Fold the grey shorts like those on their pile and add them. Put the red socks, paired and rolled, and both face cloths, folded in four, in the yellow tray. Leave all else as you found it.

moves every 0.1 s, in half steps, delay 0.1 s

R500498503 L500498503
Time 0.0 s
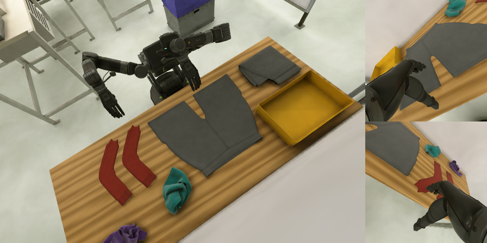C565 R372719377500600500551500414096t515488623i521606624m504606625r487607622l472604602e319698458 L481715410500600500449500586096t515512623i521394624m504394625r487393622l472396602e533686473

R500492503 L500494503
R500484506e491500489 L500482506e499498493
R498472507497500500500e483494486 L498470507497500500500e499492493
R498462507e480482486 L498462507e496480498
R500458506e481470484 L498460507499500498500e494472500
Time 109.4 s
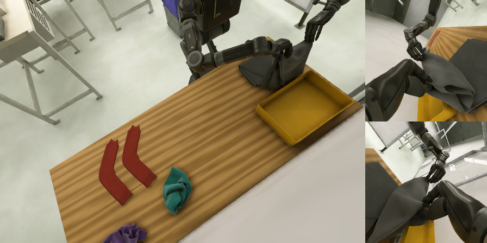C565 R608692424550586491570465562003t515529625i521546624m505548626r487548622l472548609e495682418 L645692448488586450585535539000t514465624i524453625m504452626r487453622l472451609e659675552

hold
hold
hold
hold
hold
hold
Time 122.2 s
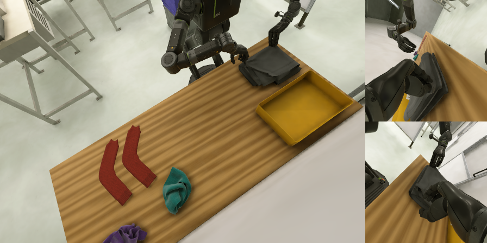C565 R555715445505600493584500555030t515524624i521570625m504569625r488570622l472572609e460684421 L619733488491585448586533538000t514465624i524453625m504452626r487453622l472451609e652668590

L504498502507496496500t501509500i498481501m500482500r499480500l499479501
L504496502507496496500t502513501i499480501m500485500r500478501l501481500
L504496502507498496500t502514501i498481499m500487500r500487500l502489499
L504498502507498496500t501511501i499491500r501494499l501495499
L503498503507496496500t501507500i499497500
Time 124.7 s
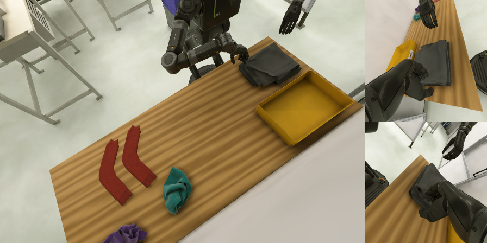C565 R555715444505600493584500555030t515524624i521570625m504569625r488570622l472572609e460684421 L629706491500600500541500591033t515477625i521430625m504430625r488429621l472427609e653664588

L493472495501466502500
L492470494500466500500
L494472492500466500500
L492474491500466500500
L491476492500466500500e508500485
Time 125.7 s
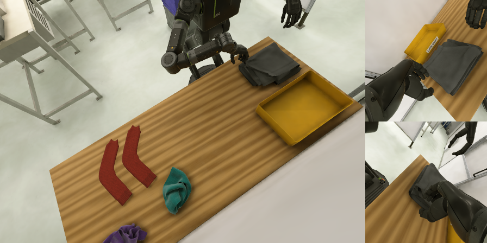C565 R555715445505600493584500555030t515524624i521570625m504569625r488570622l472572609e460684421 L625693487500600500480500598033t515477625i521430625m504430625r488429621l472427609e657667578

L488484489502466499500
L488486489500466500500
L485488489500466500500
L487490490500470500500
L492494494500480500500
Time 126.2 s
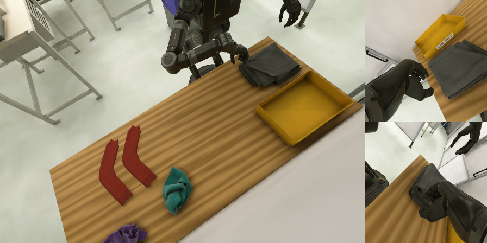C565 R555715444505600493584500555030t515524624i521570625m504569625r488570622l472572609e460684421 L622690484500600499451500587033t515477625i521430625m504430625r488429621l472427609e660670561

hold
L498498501
hold
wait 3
L498500501
hold
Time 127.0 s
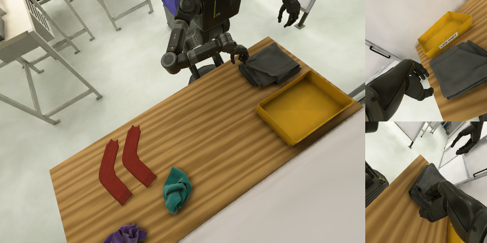C565 R555715444505600493584500555030t515524624i521570625m504569625r488570622l472572609e459684421 L622690484500600500448500586033t515477625i521430625m504430625r488429621l472427609e660670559

hold
hold
B500499500
B501495499
B502490498
B504485497
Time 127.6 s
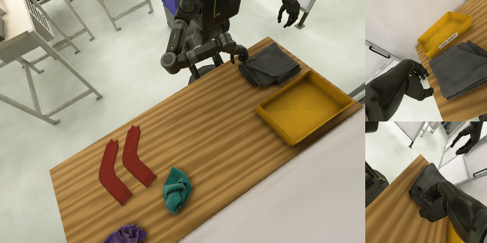C565 R554715443505600492584500554030t515524624i521570625m504569625r488570622l472572609e458684420 L620690483500600500449500586033t515477625i521430625m504430625r488429621l472427609e659670557

B505480496
B506475495
B507470494
B509466493
B509462492
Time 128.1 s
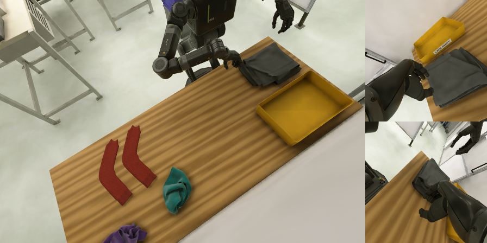C565 R541715432505600492585500553030t515524624i521570625m504569625r488570622l472572609e444684411 L608690470500600500450500587033t515477625i521430625m504430625r488429621l472427609e648670544

B510457491
B511452490
B512449490
B513445489
B513443488
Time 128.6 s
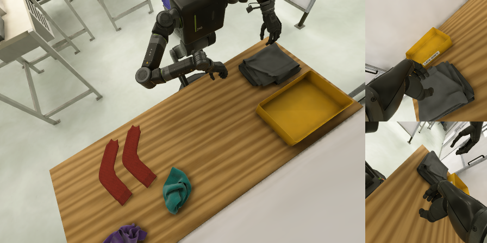C565 R517715412505600492587500549030t515524624i521570625m504569625r488570622l472572609e420684395 L586690448500600500454500589033t515477625i521430625m504430625r488429621l472427609e629670520

B514439487
B515437487
B515436487
B516432486
B516432486
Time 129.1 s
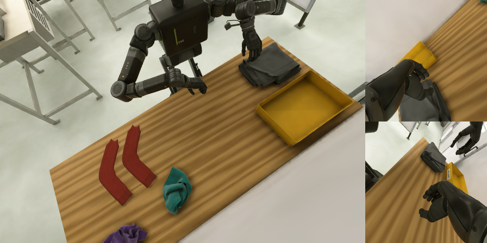C565 R485715388504600492589500545030t515524624i521570625m504569625r488570622l472572609e387684376 L555690420500600500458500591033t515477625i521430625m504430625r488429621l472427609e602670490

B516430486
B516429486
B517428485
B517429485
B517429486
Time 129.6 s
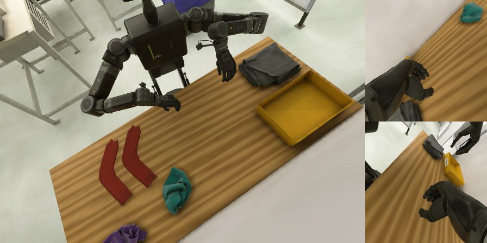C565 R447715363504600492592500540030t515524624i521570625m504569625r488570622l472572609e349684357 L520690391500600500463500593033t515477625i521430625m504430625r488429621l472427609e570670459

B516429486
B516430486
B516432486
B516433486
B515435487
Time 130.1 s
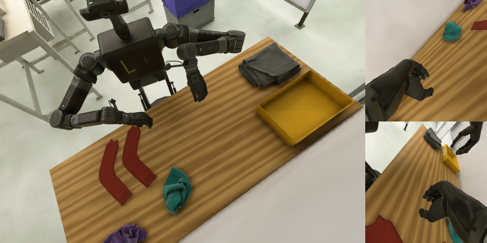C565 R406715339503600492594500534030t515524624i521570625m504569625r488570622l472572609e312684340 L480690363500600500469500595033t515477625i521430625m504430625r488429621l472427609e538670430

B514437487
B513442488
B513444488
B513448489
B512451490
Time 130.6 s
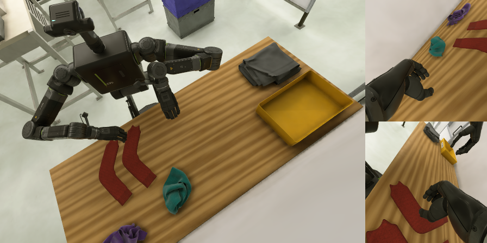C565 R377715324503600492595499530030t515524624i521570625m504569625r488570622l472572609e279684327 L452690345500600500473500596033t515477625i521430625m504430625r488429621l472427609e509670406

B511454491
B509459492
B509463492
B508468493
B507473495
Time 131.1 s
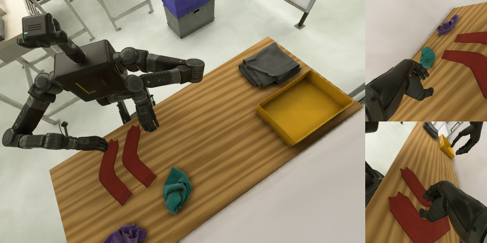C565 R354715313503600492596499527030t515524624i521570625m504569625r488570622l472572609e256684319 L429690331500600500476500597033t515477625i521430625m504430625r488429621l472427609e489670391

B505477496
B504482496
B503487497
B502493499
hold
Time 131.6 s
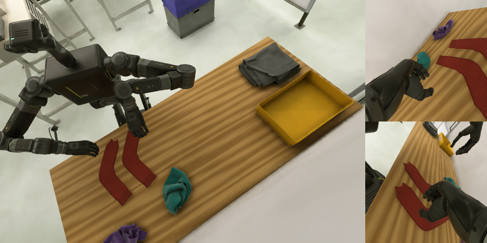C565 R345715309503600492596499526030t515524624i521570625m504569625r488570622l472572609e247684316 L420690326500600500477500597033t515477625i521430625m504430625r488429621l472427609e480670386

hold
hold
hold
hold
R498500501t500499500i500501500m500502500r500501500l500501500 L493500495500502500500
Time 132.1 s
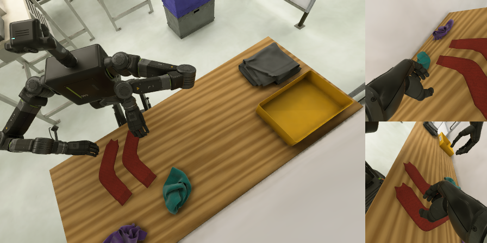C565 R345715309503600491596500526030t515524624i521570625m504569625r488570622l472572609e247684316 L421690326500600500477500597033t515477625i521430625m504430625r488429621l472427609e480670386

R502506506500504500500t500494500i500506500m500506500r500506500l500506500 L480504470500510500500t500504500i500495500m500495500r500495500l500495500
R508514512503508500500 L465512443500520500500
R509516513503508500500r500504500 L455518428500524500500
R509516513503508500500 L453520427500524500500
R509518513503508500500 L454524431500526500500
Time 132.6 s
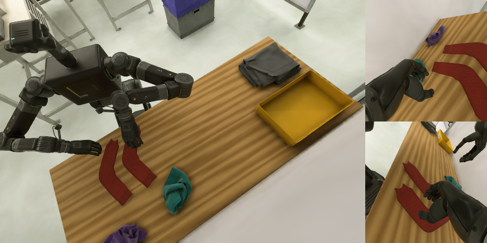C565 R347719311502600493598500521042t515519624i521576625m504575625r487576622l472578609e248686316 L412694312500600500494500600041t515481625i521425625m504425625r488424621l472422609e475675372

R510518515502510499500 L456526433499526498500
R510516515502510499500 L459530433497526500500
R507516515503508500500 L459532433498526501500
R509516513503508500500 L460534434498526501500
R510516515502508499500 L461536433497526500500
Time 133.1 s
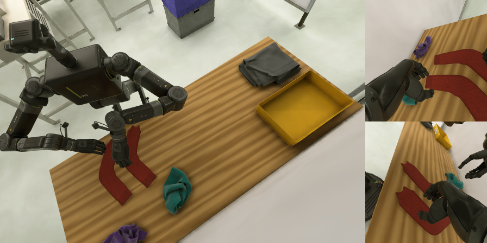C565 R350724315501600496599499511042t515519624i521576625m504575625r487576622l472578609e250689317 L400704291500600501521499598042t515481625i521425625m504425625r488424621l472422609e466681360

R509516516500508500500 L463540435497528500500
R507516515501510502500 L465542438498528501500
R510516515503510500500 L465544438498528501500
R510516515503508500500 L467544436498526501500
R510516515503508500500 L468546438498526501500e460510466
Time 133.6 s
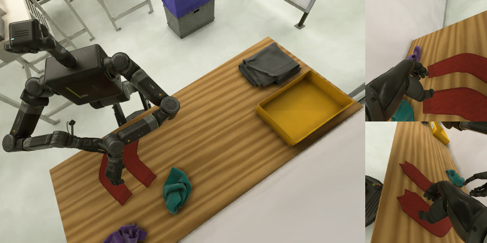C565 R353729319501600498600500503042t515519624i521576625m504575625r487576622l472578609e252693317 L390716274500600501545499589042t515481625i521425625m504425625r488424621l472422609e456687350

R510516515503508500500 L469550439497524500500
R509516516503510500500 L473554441497524500500
R507516515500510500500 L475558445498522501500
R509516513500508500500 L477562449498520501500
R509516513503508500500 L480560454498518501500
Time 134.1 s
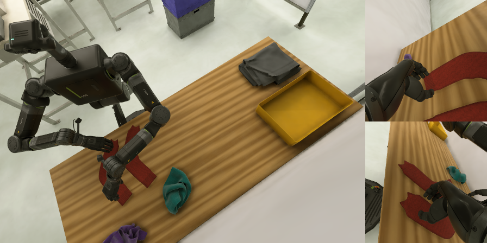C565 R355734322500600499600500495042t515519624i521576625m504575625r487576622l472578609e254698318 L383732258500600501563500578042t515481625i521425625m504425625r488424621l472422609e443691341

R506510510 L488538471497512500500
hold
L501498502
L501498504500500500500
hold
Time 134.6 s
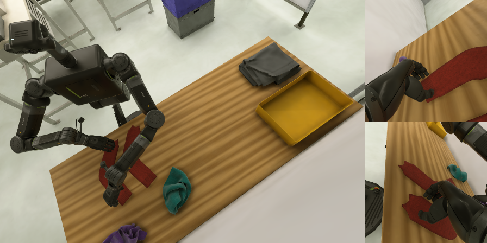C565 R356735323500600500600500493042t515519624i521576625m504575625r487576622l472578609e255699318 L382735256500600500565500576042t515481625i521425625m504425625r488424621l472422609e438692339

hold
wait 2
L501496502
R503498503 L504494502
hold
hold
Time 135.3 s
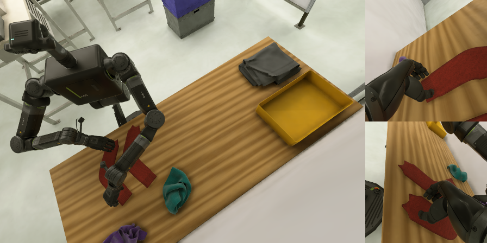C565 R356735323500600500600500493042t515519624i521576625m504575625r487576622l472578609e255699318 L382735255500600500565500576042t515481625i521425625m504425625r488424621l472422609e439692339

hold
R500510503 L498512501
R500524503 L500524503
R498530501 L500530503
R500528500 L500528503
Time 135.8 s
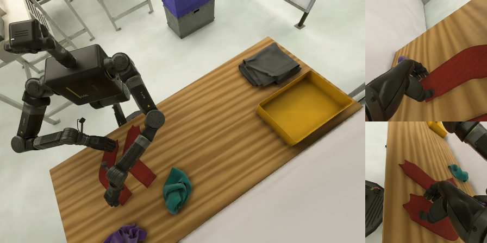C565 R356739323500600500600500493042t515519624i521576625m504575625r487576622l472578609e254701320 L382738256500600500565500576042t515481625i521425625m504425625r488424621l472422609e438694340

R501528502 L500526503
R501526502 L501526502
R500516503 L501516502
R500504503
Rm500501501
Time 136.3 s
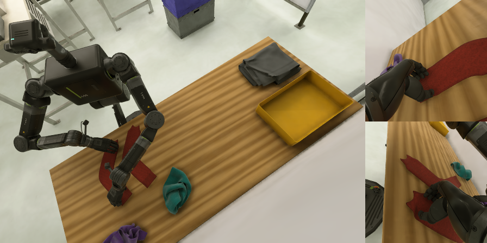C565 R356744323500600500600500493042t515518624i521575625m504575625r487576622l472578609e254703321 L382744256500600500565500576041t515481625i521425625m504425625r488424621l472422609e437696341

Ri501500500 L501502502t500501500
hold
Rm500500501r500499500l500498500 Lt499498500
Rt500504500i500495500m500495500r500495500l500494500 Lt500494500i500505500m500505500r500504500l501504500
Rl500494500
Rt500504500i500495500m500495500r500495500l501494500 Lt500495500i500505500m500505500r500504500l500504500
Rt500504500i500495500m500495500r500495500l501494500 Lt500495500i500505500m500505500r500504500l500504500
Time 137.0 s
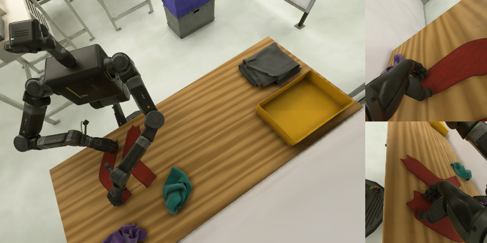C565 R356744323501600500600499493036t515520624i521571625m504570625r487572622l472572609e254703321 L382744255500600500565500576033t515477625i521428625m504429625r488427621l473426609e437696341

Ri500495500m500495500r500495500l500495500 Lt500495500i500505500m500505500r500504500l500504500
Rt500503500i500495500m500495500r500495500l500495500 Lt500495500i500505500m500505500r500504500l500505500
Rt501504500i500495500m500495500r500495500l500496500 Lt500495500i500505500m500505500r500504500l500505500
Rt501504500i500495500m500495500r500495500l500495500 Lt500495500i500505500m500505500r500504500l500505500
Rt501505500i500495500m500495500r500495500l500496500 Lt500495500i500506500m500505500r500504500l500505500
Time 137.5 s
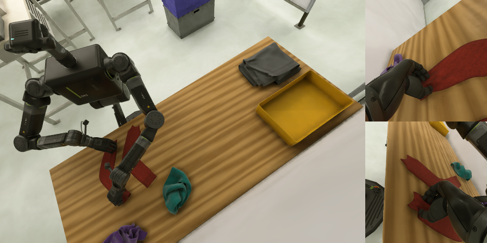C565 R356744323500600500600500493025t515524624i521564625m504563625r487564622l472564609e254703321 L382744255500600500565500576020t515471625i521435626m504436625r488433621l472433609e437696341

Rt500505500i500495500m500495500r500495500l500496500 Lt500495500i500506500m500505500r500504500l500506500
Rt500505500i500495500m500495500r500495500l500496500 Lt500494500i500506500m500505500r500504500l500506500
Rt500505500i500495500m500495500r500495500l500496500 Lt500494499i500506499m500505500r500504500l500506500
Rt500506500i500494500m500495500r500495500l500496500 Lt500494499i500506499m500505500r500504500l500506500
Rt500506500i500494500m500495500r500495500l500496500 Lt500494499i500506500m500505500r500504500l500506500
